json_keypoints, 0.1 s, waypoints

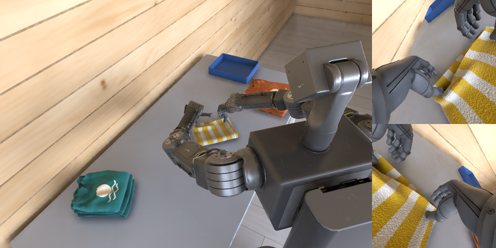R 680 -3 35, 2 0 -100, 99 11 2, 32, tips 13 17 104, 18 62 105, 3 61 106, -10 62 102, -23 64 91. L 684 139 34, 2 0 -100, -98 17 -2, 32, tips 13 -17 104, 18 -62 105, 4 -62 105, -11 -62 102, -23 -64 92. Base. Camera -308 375 981, 72 -13 -68, -22 -97 -5
{"right": {"points": [678.1, -2.8, 154.6, 654.3, -5.4, 34.2, 705.6, 0.3, 35.0], "thumb": [12.7, 17.2, 104.1], "index": [17.5, 61.6, 105.1], "middle": [3.3, 61.4, 105.7], "ring": [-10.4, 61.9, 102.2], "little": [-23.2, 63.8, 91.4]}, "left": {"points": [681.7, 138.9, 154.3, 658.6, 143.5, 33.8, 709.7, 134.5, 34.8], "thumb": [12.6, -17.2, 104.3], "index": [17.7, -61.8, 104.9], "middle": [3.6, -61.8, 104.8], "ring": [-10.7, -62.0, 102.2], "little": [-23.3, -63.6, 91.9]}, "base": [0.0, 0.0, 0.000]}

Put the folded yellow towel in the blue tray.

{"right": {"points": [678.5, -3.8, 156.3, 660.2, -5.4, 34.9, 711.6, 0.3, 38.1], "thumb": [12.7, 16.6, 104.2], "index": [17.6, 61.7, 105.1], "ring": [-10.3, 61.4, 102.7], "little": [-23.3, 62.6, 91.5]}, "left": {"points": [684.0, 140.6, 153.9, 667.1, 143.9, 32.3, 718.9, 134.7, 36.3], "thumb": [12.2, -16.6, 104.4], "index": [17.4, -61.8, 105.5], "middle": [3.6, -61.4, 104.6], "ring": [-10.4, -61.5, 101.8], "little": [-23.4, -63.2, 91.7]}, "base": [0.0, 0.5, -0.001]}
